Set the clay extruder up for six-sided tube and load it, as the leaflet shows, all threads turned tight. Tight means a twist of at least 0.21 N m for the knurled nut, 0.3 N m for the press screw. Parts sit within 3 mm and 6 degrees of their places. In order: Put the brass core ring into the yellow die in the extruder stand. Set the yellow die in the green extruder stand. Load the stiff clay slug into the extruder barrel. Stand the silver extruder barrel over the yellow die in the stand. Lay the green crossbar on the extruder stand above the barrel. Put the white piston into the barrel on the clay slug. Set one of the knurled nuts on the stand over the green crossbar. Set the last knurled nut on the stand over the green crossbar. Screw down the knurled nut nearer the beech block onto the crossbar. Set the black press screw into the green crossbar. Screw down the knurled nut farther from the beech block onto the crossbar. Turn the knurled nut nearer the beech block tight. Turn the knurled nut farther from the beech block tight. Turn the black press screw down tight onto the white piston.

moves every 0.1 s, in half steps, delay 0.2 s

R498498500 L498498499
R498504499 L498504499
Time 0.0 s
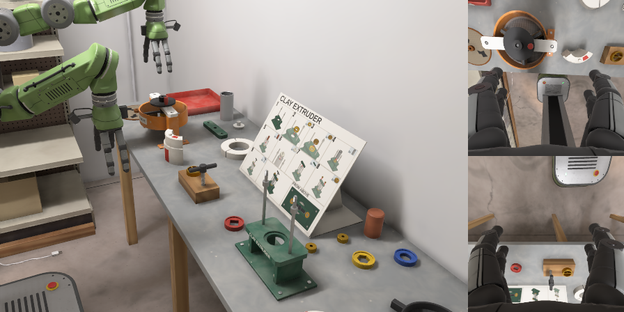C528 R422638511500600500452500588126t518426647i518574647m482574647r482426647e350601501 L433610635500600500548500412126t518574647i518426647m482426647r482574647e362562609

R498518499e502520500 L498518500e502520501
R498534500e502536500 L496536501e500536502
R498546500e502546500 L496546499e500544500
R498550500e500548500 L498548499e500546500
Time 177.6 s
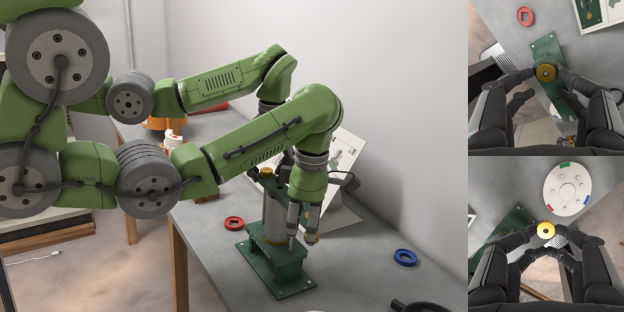C528 R538632427500600500473500404023t519481646i518520647m482506641r482494642e470585396 L524628478500600499600500510037t518526646i518474646m482474647r482526647e449583475

L507500513500386502500
L506498515500386500500
L504498515500388500500
L500498516500386502500
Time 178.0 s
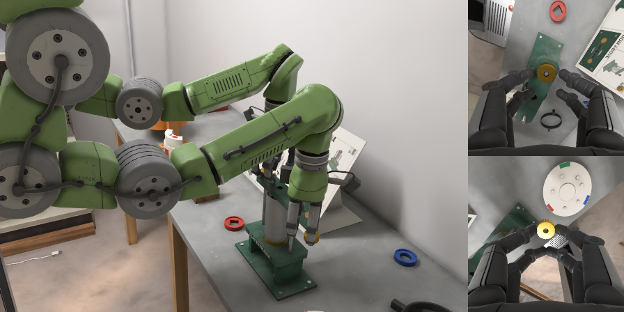C528 R538632427500600500473500404023t519481646i518520647m482506641r482494642e470585395 L527628480499600499557501582037t518526646i518474646m482474647r482526647e453586476

L494498518500386502500e506508507
L492498518500386500500e498502509
L489498515500386500500
L485500512500386502500
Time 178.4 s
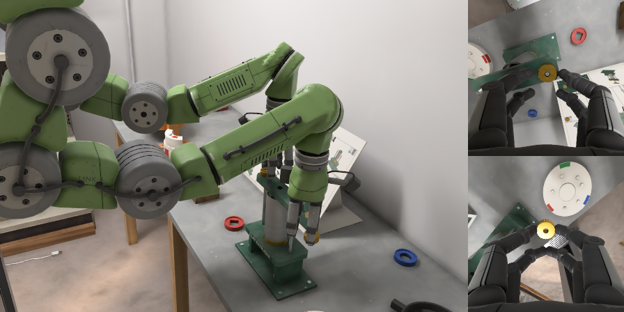C528 R538632427500600500473500404023t519481646i518520647m482506641r482494642e470585395 L528628483499600499474501597037t518526646i518474646m482474647r482526647e454588477

L482500511500386502500
L481498507500386500500
L480498503500386502500
L479498499500386502500
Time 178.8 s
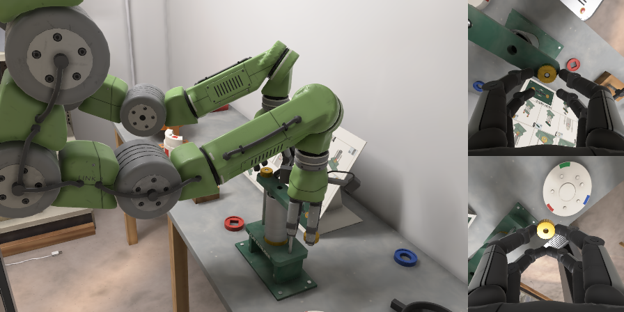C528 R538632427500600500473500404023t519481646i518520647m482506641r482494642e470585395 L525628486500600499409500542037t518526646i518474646m482474647r482526647e453591478

L483498498500412500500t500495500i500505500m500506500r500494500
L491498498500458500500t500490500i500511500m500511500r500489500
Lt500489500i500512500m500512500r500488500
Lt500499500i500502499m500503499r500497499
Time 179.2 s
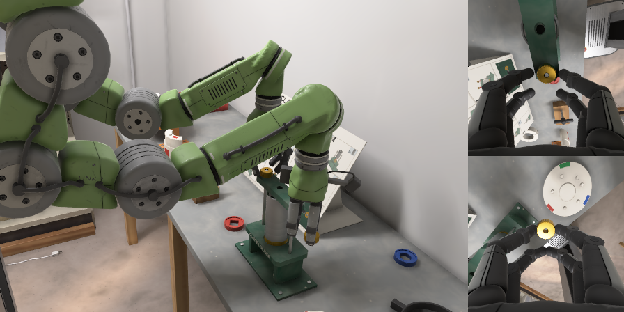C528 R538632427500600500473500404023t519481646i518520647m482506641r482494642e470585395 L522628486500600499406500465035t518526646i518474646m482475647r482525647e450593478

L498500500t500494497i500510496m500508496r500492496
Lt500487494i500519491m500515492r500485492
Lt500483493i500523490m500519491r500481491
Lm500513494r500487494
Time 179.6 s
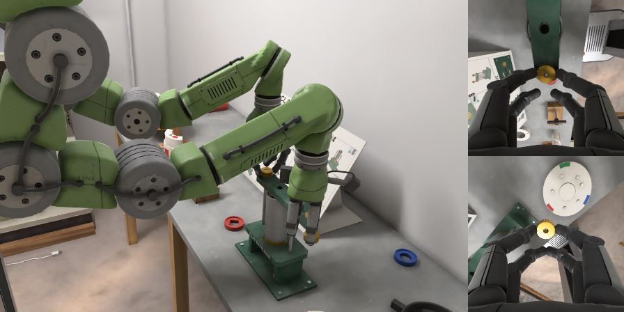C528 R538632427500600500473500404023t519481646i518520647m482506641r482494642e470585396 L521628486500600499408499461026t518521647i518480646m482485645r482515646e450593478

L500498502500526500500t500482493i500524490m500511495r500489495
L509498502500572500500m500511496
L513498501500604498500
L514498498500614498500
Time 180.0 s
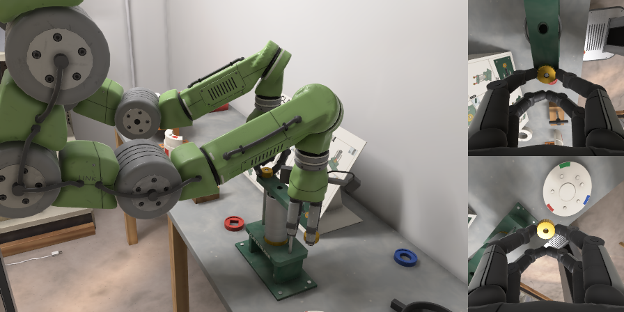C528 R538632427500600500473500404023t519481646i518520647m482506641r482494642e470585395 L522628486499600499405499468023t518520646i518481646m482494641r482506641e450593478

L515498494500614498500
L514496490500614498500
L512496489500614498500
L509496485500614498500
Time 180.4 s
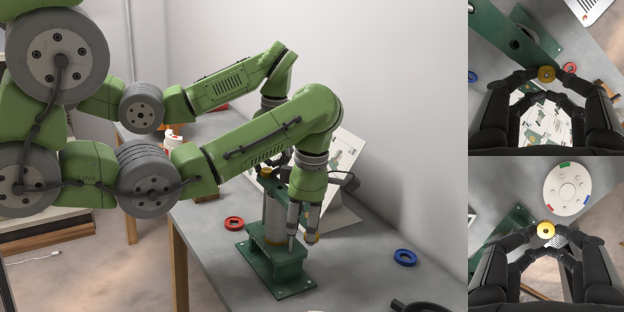C528 R538632427500600500473500404023t519481646i518520647m482506641r482494642e470585395 L525628486499600499412500548023t518520646i518481646m482495642r482506642e452589478

L506496484500614498500
L502498483500614498500
L497496482500614498500
L496496483500614498500
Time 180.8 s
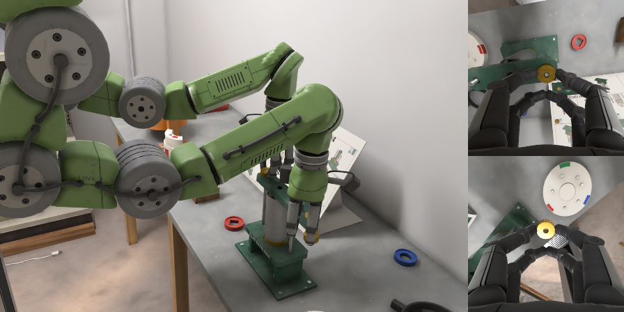C528 R538632427500600500473500404023t519481646i518520647m482506641r482494642e470585396 L527628483499600499480501598023t519520646i518481646m482495642r482506642e453585477

L492496484500614498500
L488496485500614498500
L484496488500614498500
L483496490500616500500
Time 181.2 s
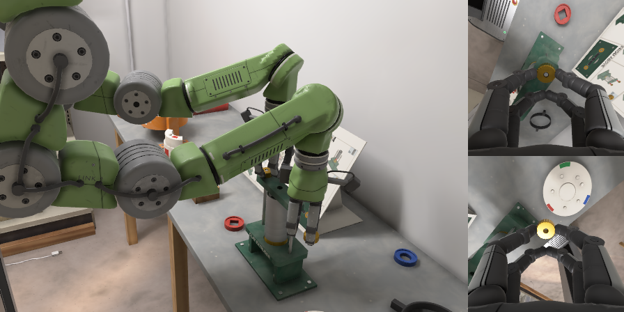C528 R538632427500600500473500404023t519481646i518520647m482506641r482494642e470585396 L527628480500600499562501579023t519519646i518480646m482495642r482506642e451582475

L482496494500614500500
L481496497500614498500
L480496501500616498500
L481496505500616500500
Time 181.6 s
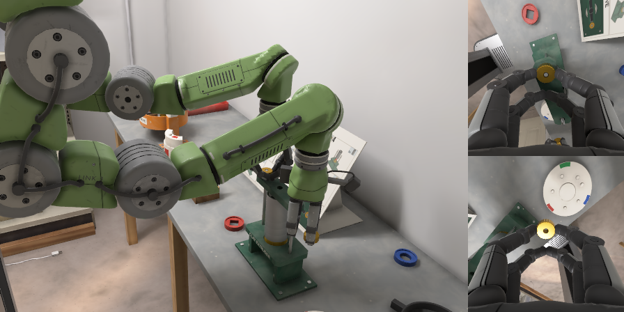C528 R538632427500600500473500404023t519481646i518520647m482506641r482494642e470585396 L523628478500600499600500504023t519519646i518480646m482495642r482506642e448579474

L484496508500614500500
L487498512500614498500
L489496513500614498500
L492496517500614500500e500492506
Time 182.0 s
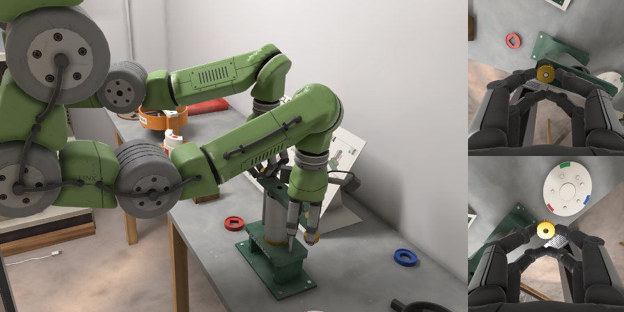C528 R538632427500600500473500404023t519481646i518520647m482506641r482494642e470585396 L520628479500600499567500426023t519519646i518480646m482495642r482506642e444576475

L498498517500616500500t500491497i500513496m500505498r500494498
L502498516500616498500t499500500i500501500m500501500r500499500
L497498513500590498500t499501500i500499500m500499500r500501500
L494498508500544500500t499502500i500498500m500498500r500501500
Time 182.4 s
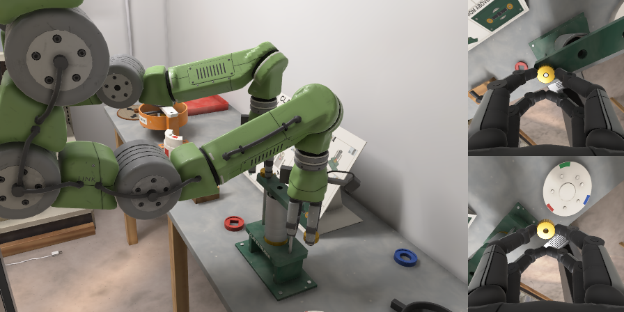C528 R538632427500600500473500404023t519481646i518520647m482506641r482494642e470586395 L519628483500600499487499401024t519519646i518480646m482495642r482506642e443573476

Lt500502500i500498500m500498500r500502500
L496500501t500502500i500498500m500497500r500503500
Lt500505500i500495500m500487502r500512502
Lt500504500m500485503r500514503
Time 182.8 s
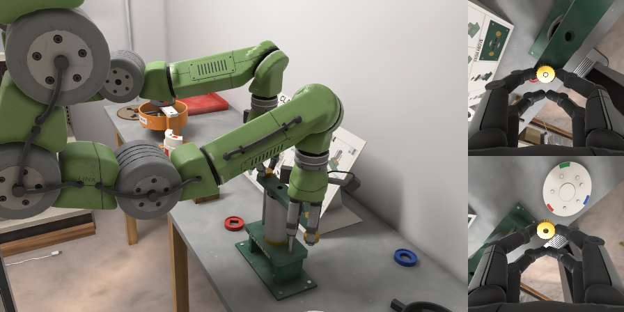C528 R538631427500600500473500404023t519481646i518520647m482506641r482494642e470585395 L519628484500600499448499414029t519522646i518477647m482492643r482508643e443571477

Lt500502500i500497500m500486503r500513503
L500498500i500501500r500509502
Li500501500m500495501
Lr500503501
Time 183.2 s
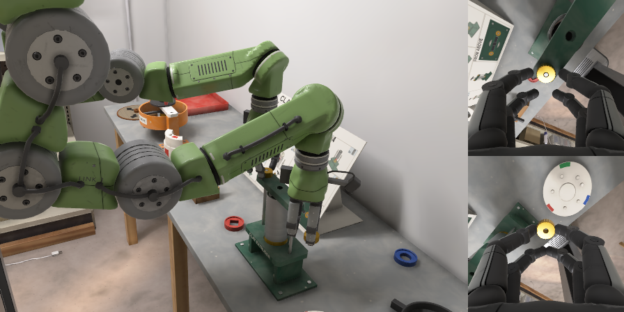C528 R538632427500600500473500404023t519481646i518520647m482506641r482494642e470586396 L519628484499600499449499414037t519526646i518473647m482479645r482520645e443571477

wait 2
Lt500501500i500499500m500499500r500502500
hold
L496490501t500495500i500505500m500504500r500495500
L494472501t500495500r500495500
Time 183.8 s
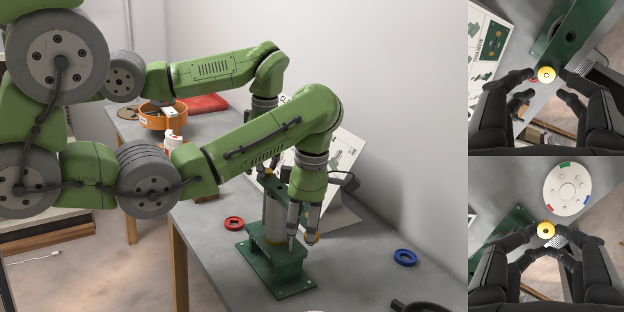C528 R538632427500600500473500404023t519481646i518520647m482506641r482494642e470586396 L520628484499600499449499414037t519526646i518474647m482474646r482526647e443571477

L487466514500492500500
L476474535500480500500t500498500i500504499m500503500r500497499
Re502498501 L465488550500470500500t500493498i500511497m500510498r500490497e480516518
L460500560500466500500t500499500i500503499m500501500r500498500
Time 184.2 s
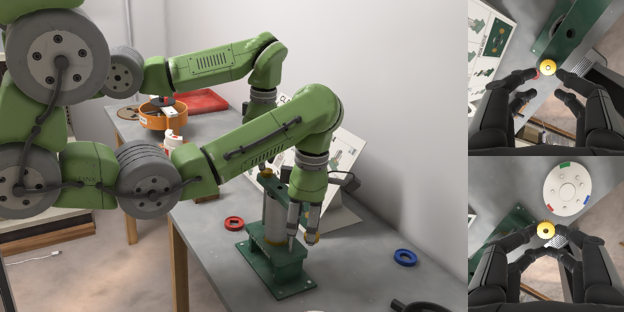C528 R538632427500600500473500404023t519481646i518520647m482506641r482494642e470585396 L518623487500600499453499412028t519522646i518478647m482478646r482522646e442569477

L458508562500466500500i500498501m500499501r500501501
L460512562500466502500t500503501
L458518560500466502500
L460518560502466501500
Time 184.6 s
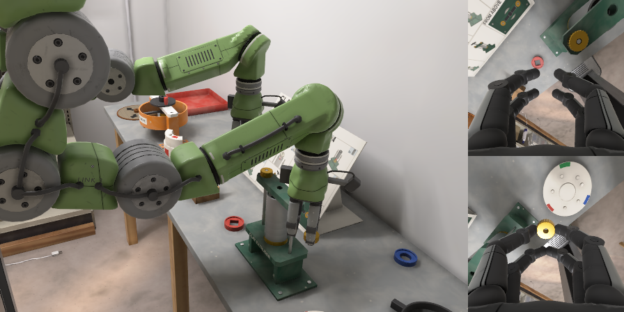C528 R538631427500600500473500404023t519481646i518520647m482506641r482494642e470585395 L510623500500600499476499403022t519520646i518481646m482480646r482519646e436572481

L460520560502464500500
L458522560500464500500
L458524560500466502500
L460526560500466502500
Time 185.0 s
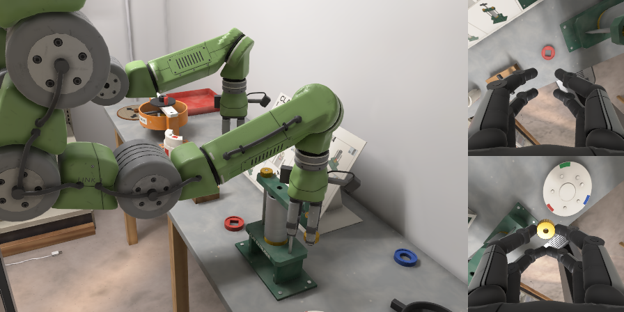C528 R538632427500600500473500404023t519481646i518520647m482506641r482494642e470585396 L501628513500600499503499400025t519520646i518479647m482479647r482520647e431576484

L460528560502466500500
L460528560502466500500
L460530560500466502500
L460534560500466502500
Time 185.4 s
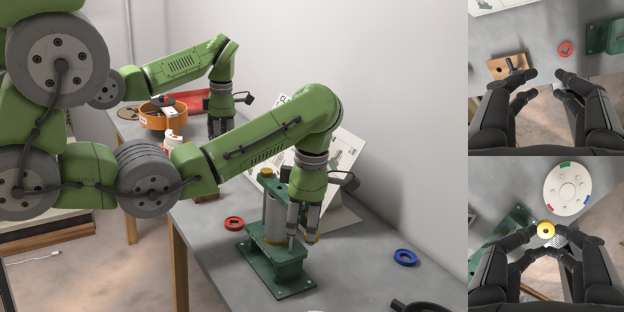C528 R538632427500600500473500404023t519481646i518520647m482506641r482494642e470585396 L493634527500600499529499404025t519520646i518479647m482479647r482520647e427580487

L460538560502466500500
L460542560502466500500
L465544548502472500500
L476542533502480500500
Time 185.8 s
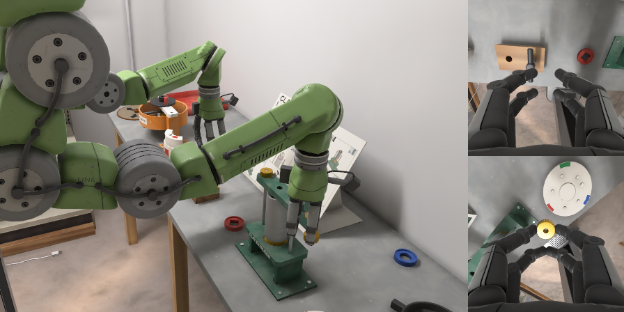C528 R538632427500600500473500404023t519481646i518520647m482506641r482494642e470585396 L484642540500600499553499415025t519520646i518479647m482479647r482520647e425584491

L488528518500464500500
L495512503500428502500
L498502499502400501500
L500498498502390501500
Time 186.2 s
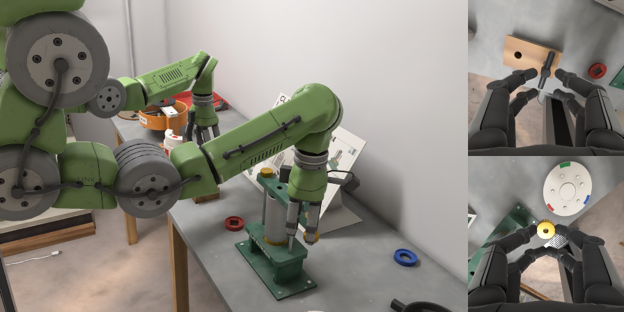C528 R538631427500600500473500404023t519481646i518520647m482506641r482494642e470585396 L480650547500600498574499433025t519520646i518479647m482479647r482520647e424588494

L498498499500390502500
L497498497500390500500
L498498499500390500500
L500498498500390502500
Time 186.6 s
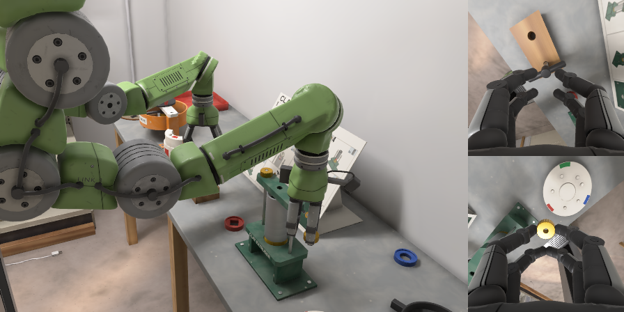C528 R538631427500600500473500404023t519481646i518520647m482506641r482494642e470585396 L480650547500600499600500509025t519520646i518479647m482479647r482520647e424592494

L500498498500390502500
L498500499500390502500
Rt500518492i501475490 L498500500500390500500
L500498500500390500500
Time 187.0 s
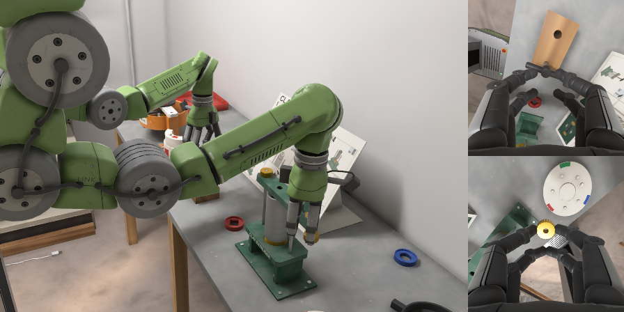C528 R538631427500600500473500404023t519481646i518520647m482506641r482494642e470585396 L480650547500600499560501580025t519520646i518479647m482479647r482521647e424595494

L500498498500390502500
L498498499500390502500
L498500499500416500500
L498498499500460500500
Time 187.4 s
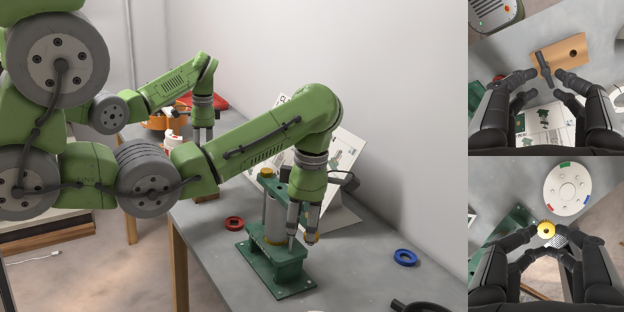C528 R538631427500600500473500404023t519481646i518520647m482506641r482494642e470585396 L480650547499600499481501598025t519520646i518479647m482479647r482521647e425599495

L498498499500490500500
hold
hold
hold
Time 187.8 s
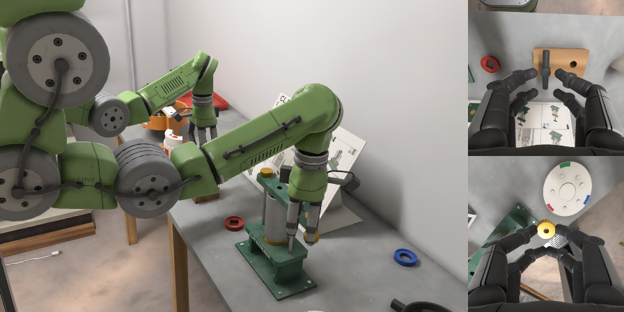C528 R538631427500600500473500404023t519481646i518520647m482506641r482494642e470585396 L480650547500600499454501589025t519520646i518479647m482479647r482521647e425600495

L500516498
L499534496
Ri501474490 L497546497
Ri501474489 L498548499t500498500i500503500m500503500r500497500
Rt499517493i501474489 L498538499t500496500i500506500m500505500r500495500
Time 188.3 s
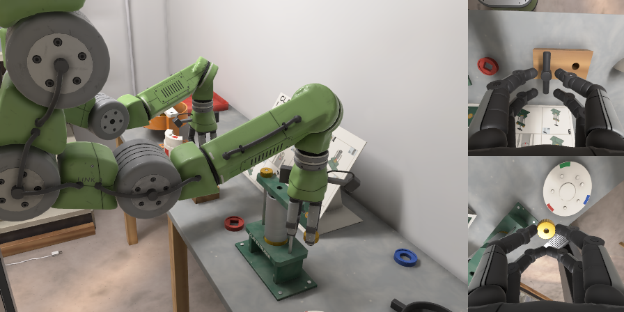C528 R538631427500600500473500404023t519481646i518520647m482506641r482494642e470585396 L480655547500600499454501589025t519520646i518479647m482479647r482521647e425602495

Ri501474489 L500526498t500496500m500506500
Ri501474489 L500514498t500496500i500506500m500506500r500495500
Lt500496500i500506500m500506500r500495500
L498498499t500496500i500506500m500506500r500495500
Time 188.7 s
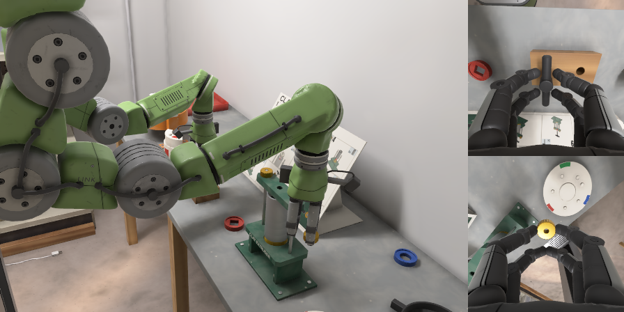C528 R538631427500600500473500404023t518481646i518520647m482506641r482494642e470585396 L480663547500600499454501589017t519517646i518484647m482484647r482516647e424605494

Lt500496500i500506500m500506500r500495500
Lt500497498i500507497m500507497r500494497
Lt500490495i500515492m500515492r500484492
Lt500484492i500524487m500524487r500476487
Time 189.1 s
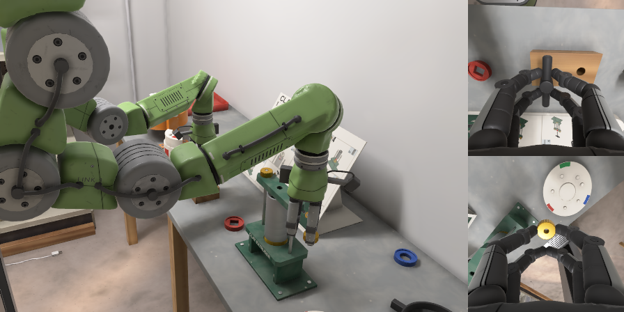C528 R538631427500600500473500404023t518481646i518520647m482506641r482494642e470585396 L480663547500600499454501589011t519514647i518488648m482488648r482514648e424605494

Lt500483492i500523487m500524487r500475487
Li500523488m500523488r500476488
hold
hold
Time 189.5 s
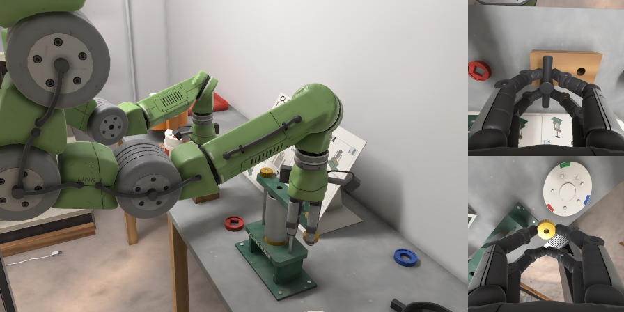C528 R538632427500600500473500404023t518481646i518520647m482506641r482494642e470585396 L480663547500600499454501589008t519513646i518489646m482489646r482512646e424605494

hold
hold
L498496499
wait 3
R494486516 L498480499
R491472537 L500462498
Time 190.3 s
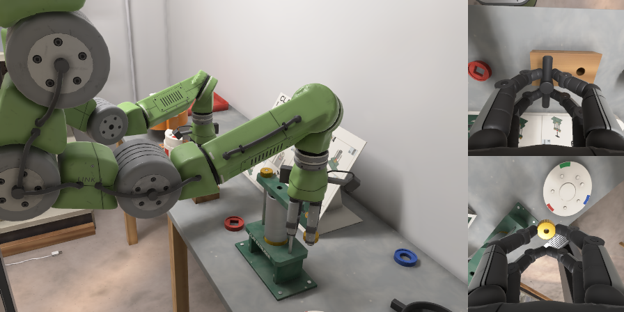C528 R538631427500600500473500404023t518481646i518520647m482506641r482494642e470585396 L480663547500600499454501589008t519513646i518489646m482489646r482512646e424605494

R487462555 L500448498
R486456568 L502442493
R485456576e522482538 L514446474500498500500
R483462577 L526460456500496500500
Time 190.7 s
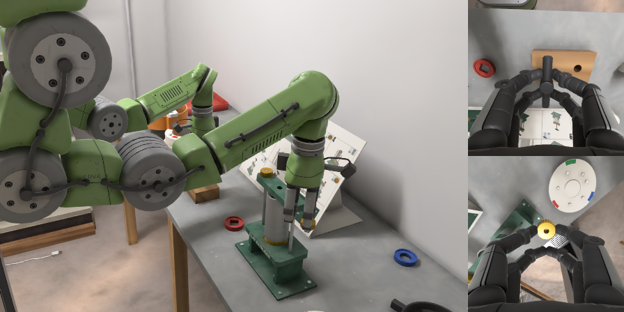C528 R537627435500600500473500404023t518481646i518520647m482506641r482494642e471583398 L480656546500600499454501589008t519513646i518489646m482489646r482512646e424603494

R484480568 L528474456498496500500
R487498555 L522484463498496500500
R492516533 L511492479
R495526512
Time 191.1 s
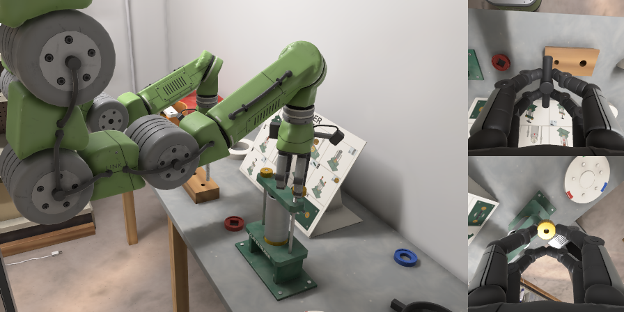C528 R534619451500600499473499404023t518481646i518520647m482506641r482494642e475579406 L484647539500600499452501588008t519513646i518489646m482489646r482512646e425600492

R498518500
hold
hold
Rt501516494i499473489
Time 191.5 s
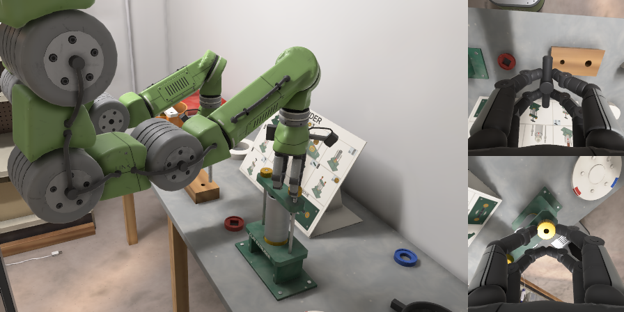C528 R533624456500600499473499404023t518481646i518520647m482506641r482494642e476582409 L486647537500600499451501587008t519513646i518489646m482489646r482512646e426600491

Ri499473489
Ri499473489
R499498496t500517493i499474489
Ri499474489
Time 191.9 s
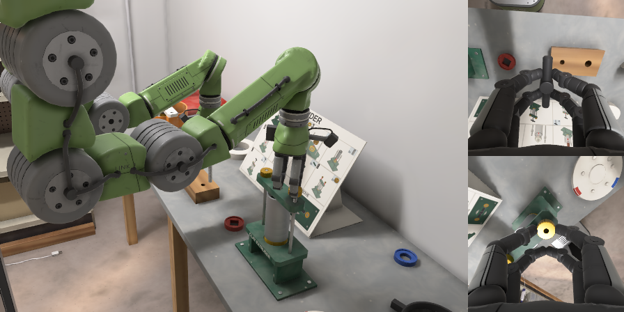C528 R533624456500600500473500404023t519481646i518520647m482506641r482494642e476582408 L486647537500600499451501587008t519513646i518489646m482489646r482512646e426600491

Ri499475489
Ri499474489
Ri499474489
R500500498i499474489
R500504498i499474489
R500508498i499474489
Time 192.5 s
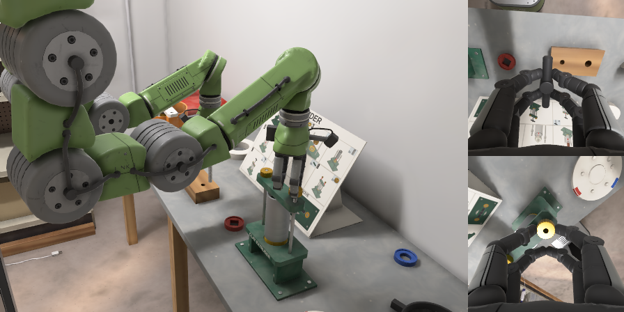C528 R533624456500600500473500404023t519481646i518520647m482506641r482494642e476582408 L486647537500600499451501587008t519513646i518489646m482489646r482512646e426600491

R498510499i499474489
R498512499i499474489
R498512499i499474489
R498508499i499474489
